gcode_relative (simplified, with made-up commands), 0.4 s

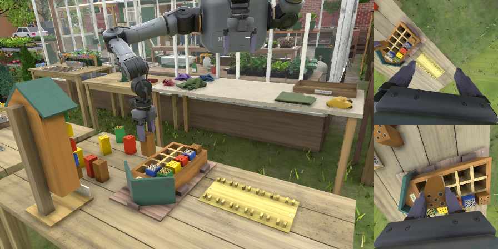R 389 -437 210, 0 0 -100, -75 66 0, 43. L 318 -40 527, 0 0 -100, 0 100 0, 94. Base. Camera 1383 -300 657, -93 3 -38, 5 100 -5

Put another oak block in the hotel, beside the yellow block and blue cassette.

T1 G91 G1 X40.2 Y49.7 Z-17.0 A0.0 B0.1 C5.1 S33.7
